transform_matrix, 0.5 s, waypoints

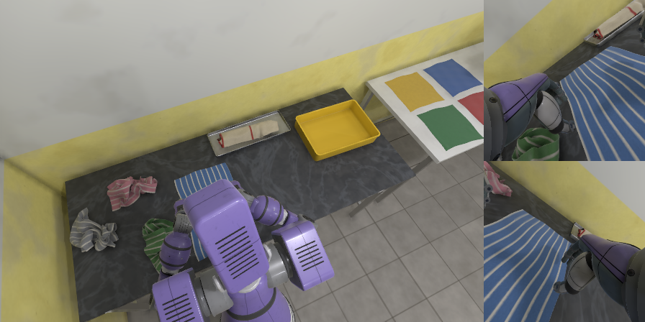R 427 -104 104, 5 0 -100, 100 -1 5, 46, tips 15 16 124, 21 77 125, 4 77 125, -12 79 122. L 430 120 105, 5 0 -100, -100 1 -5, 46, tips 15 -16 124, 21 -77 125, 4 -77 125, -13 -78 121. Base. Camera -34 36 1308, 45 -19 -87, -38 -92 0
right matrix: 0.013 0.999 0.050 0.427 1.000 -0.013 0.003 -0.104 0.004 0.050 -0.999 0.104; gripper: 0.046; thumb: 0.015 0.016 0.124; index: 0.021 0.077 0.125; middle: 0.004 0.077 0.125; ring: -0.012 0.079 0.122
left matrix: -0.011 -0.999 0.053 0.430 -1.000 0.010 -0.004 0.120 0.004 -0.053 -0.999 0.105; gripper: 0.046; thumb: 0.015 -0.016 0.124; index: 0.021 -0.077 0.125; middle: 0.004 -0.077 0.125; ring: -0.013 -0.078 0.121
base: 0.000 0.000 0.000

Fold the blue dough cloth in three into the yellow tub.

right matrix: 0.022 1.000 -0.002 0.373 1.000 -0.022 -0.002 -0.114 -0.002 -0.002 -1.000 0.033; middle: 0.004 0.078 0.125; ring: -0.012 0.078 0.122
left matrix: -0.020 -1.000 -0.007 0.376 -1.000 0.020 0.001 0.117 0.000 0.007 -1.000 0.035; thumb: 0.015 -0.017 0.124; middle: 0.004 -0.076 0.125
